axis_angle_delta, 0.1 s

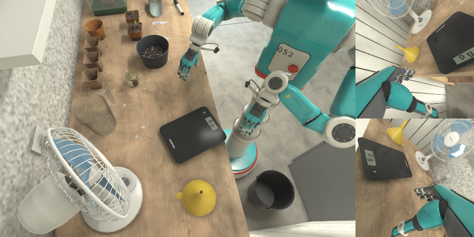R 197 -277 138, 0 0 -100, 100 0 0, 63, tips 10 -8 81, 14 69 82, 3 70 83, -8 70 80, -19 69 68. L 254 -6 126, 0 0 -100, -100 0 0, 63, tips 10 8 81, 14 -69 82, 3 -70 83, -8 -70 80, -19 -69 68. Camera 621 9 738, -35 -30 -89, -60 80 -3

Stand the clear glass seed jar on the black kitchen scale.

right position: 0.0 0.0 -2.1; rotation: -0.20 -0.73 -0.65 0.1
left position: 0.0 0.0 -1.9; rotation: -0.49 -0.85 0.19 0.2
